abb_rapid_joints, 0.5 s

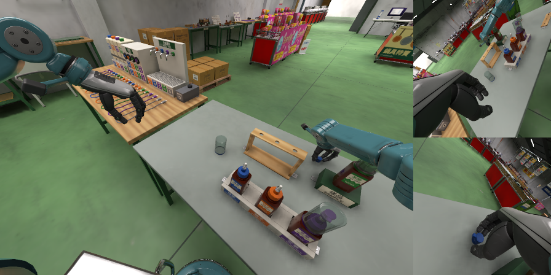R joints 87 27 -110 40 63 -69 101, 649 -417 819, 0 0 -100, 30 -96 0, 31, tips 15 24 124, 24 70 126, 6 70 126. L joints 112 79 -85 112 113 -71 -21, 437 310 1093, 0 0 -100, -57 82 0, 22, tips 15 -29 124, 24 -65 126, 7 -65 126. Torso joints 284. Base. Head 12 45. Camera 157 17 1342, 70 15 -70, 21 -98 0
T_ROB_R: MoveAbsJ [87.4,26.7,-109.9,40.4,63.0,-69.1,101.1], vmax, fine, tool0;
T_ROB_R: g_MoveTo 31.4;
T_ROB_R: Set_thumb [14.5,23.6,124.3];
T_ROB_R: Set_index [24.0,69.9,125.7];
T_ROB_R: Set_middle [6.0,70.1,125.6];
T_ROB_L: MoveAbsJ [112.3,79.2,-85.2,112.1,112.8,-71.2,-21.0], vmax, fine, tool0;
T_ROB_L: g_MoveTo 21.6;
T_ROB_L: Set_thumb [14.7,-28.6,124.1];
T_ROB_L: Set_index [23.8,-65.0,125.9];
T_ROB_L: Set_middle [6.6,-65.3,125.6];
Set_torso [283.7];
Set_base [0.0,0.0,0.0];
Set_head [12.0,44.6];

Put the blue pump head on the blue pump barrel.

T_ROB_R: g_MoveTo 14.0;
T_ROB_R: Set_thumb [15.3,31.6,124.3];
T_ROB_R: Set_index [24.0,58.8,125.8];
T_ROB_R: Set_middle [6.0,59.3,125.7];
T_ROB_L: g_MoveTo 21.8;
T_ROB_L: Set_thumb [14.8,-28.3,124.2];
T_ROB_L: Set_index [23.8,-65.4,126.2];
T_ROB_L: Set_middle [6.6,-65.2,126.0];
Set_base [0.0,0.3,0.0];
